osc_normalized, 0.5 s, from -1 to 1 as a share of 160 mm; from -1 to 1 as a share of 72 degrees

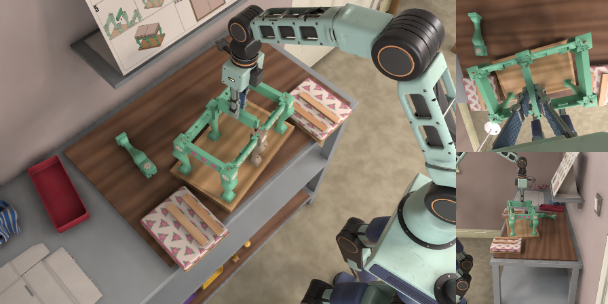R 573 1 1003, 0 7 -100, 0 -100 -7, 14. Base. Camera 200 617 1966, 28 -44 -85, -82 -57 2

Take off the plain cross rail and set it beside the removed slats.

[-0.003, 0.018, 0.062, -0.050, -0.003, -0.001, 1.00, 0.000, 0.000, 0.000]
